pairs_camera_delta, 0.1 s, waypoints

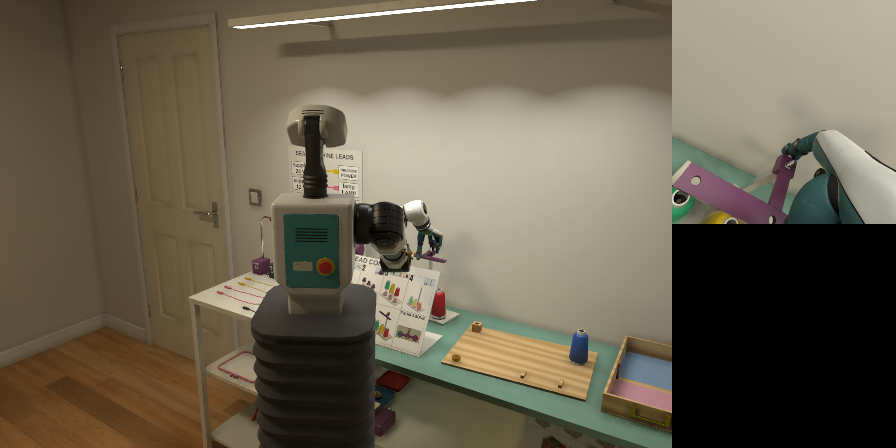R 360 117 2102, 1 97 26, 69 -20 70, 96, tips 15 -11 123, 24 103 125, 7 106 125, -10 40 66, -21 39 59. Base. Camera 912, -2 -97 -26

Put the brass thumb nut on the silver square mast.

position x=+1 y=-19 z=-6 rotation rx=+0.4 ry=+0.0 rz=-0.1 thumb thumb_x=+0 thumb_y=+0 thumb_z=+0 index index_x=+0 index_y=+2 index_z=-1 middle middle_x=+0 middle_y=+0 middle_z=+0 ring ring_x=+0 ring_y=+0 ring_z=+0 little little_x=+0 little_y=+0 little_z=+0 | base forward=+0 left=+0 turn_left=+0.0
